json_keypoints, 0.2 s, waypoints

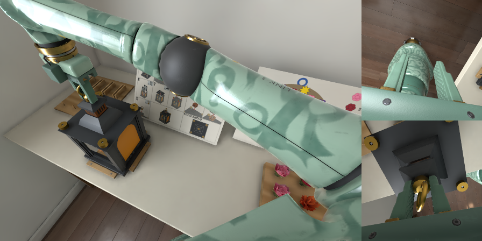R 543 100 286, 0 0 -100, -76 -65 0, 25. L 299 370 198, 0 -1 -100, 77 -63 0, 40. Base. Head -20 51. Camera 148 -26 582, 59 -22 -78, -35 -94 0
{"right": {"points": [542.3, 99.7, 406.5, 559.7, 114.4, 286.6, 525.8, 85.4, 286.4]}, "left": {"points": [299.5, 370.7, 318.0, 322.6, 350.7, 198.1, 276.0, 388.8, 197.9]}, "base": [0.0, 0.0, 0.000], "head": [-0.358, 0.890]}

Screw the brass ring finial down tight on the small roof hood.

{"right": {"points": [541.6, 99.6, 406.7, 560.3, 96.6, 286.8, 524.0, 102.2, 286.6]}, "left": {"points": [299.7, 370.4, 318.1, 322.4, 350.4, 198.1, 276.3, 389.0, 198.0]}, "head": [-0.356, 0.890]}
